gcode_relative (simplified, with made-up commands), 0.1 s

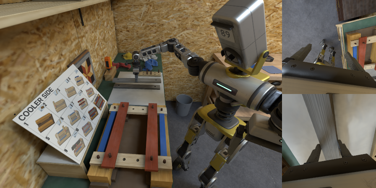R 212 -660 109, 0 0 -100, -56 -83 0, 54. L 387 263 389, 0 0 -100, 46 -89 -1, 110. Base. Camera 729 268 737, -41 -69 -60, -85 52 -1

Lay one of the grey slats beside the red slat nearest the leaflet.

T1 G91 G1 X5.6 Y19.4 Z11.6 A-0.1 B0.1 C3.3 S40.2
